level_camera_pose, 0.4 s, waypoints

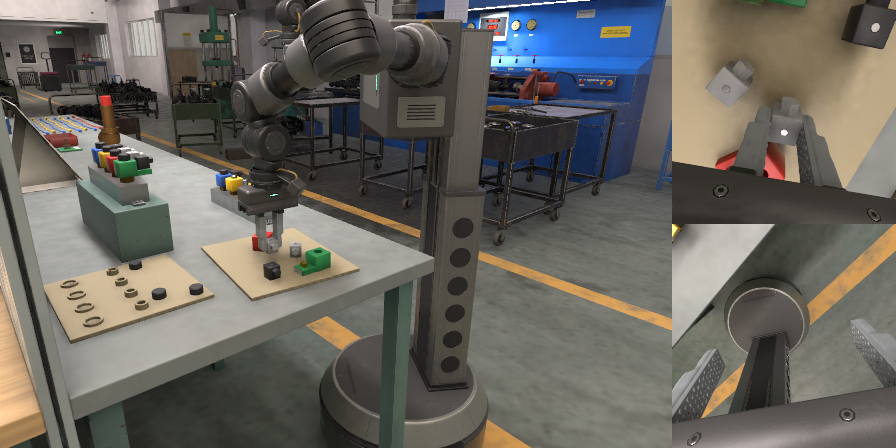R -130 90 1495, 0 100 0, -13 0 99, 110. L -135 360 906, 0 100 0, -81 0 -58, 23. Base. Camera 1253, 0 33 94, 100 0 0
R468522624500600500487500599110 L466590477500600500419500442023 B500500500

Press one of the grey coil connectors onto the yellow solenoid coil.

L463579488500600500435500424000
